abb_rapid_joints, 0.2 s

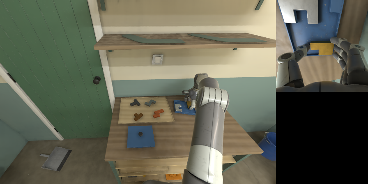R joints 14 55 -4 58 -15 71 -35, 783 -197 40, 12 -2 -99, 99 -5 12, 81, tips 0 -52 176, 30 34 176, 0 52 178, -30 52 178. Torso joints 654. Base. Camera 25 169 735, 77 11 -63, 14 -99 0
MoveAbsJ [13.6,55.1,-4.1,57.7,-14.9,71.5,-35.0], vmax, fine, tool0;
g_MoveTo 81.3;
Set_thumb [0.0,-52.2,175.6];
Set_index [30.3,34.1,175.8];
Set_middle [0.0,52.4,178.3];
Set_ring [-30.3,52.2,178.3];
Set_torso [654.3];
Set_base [0.0,0.0,0.0];

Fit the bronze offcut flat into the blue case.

MoveAbsJ [13.6,55.1,-4.1,57.7,-14.9,71.4,-35.0], vmax, fine, tool0;
g_MoveTo 91.0;
Set_thumb [0.0,-57.4,175.6];
Set_index [30.3,53.1,177.8];
Set_middle [0.0,56.4,178.2];
Set_ring [-30.3,55.2,178.3];
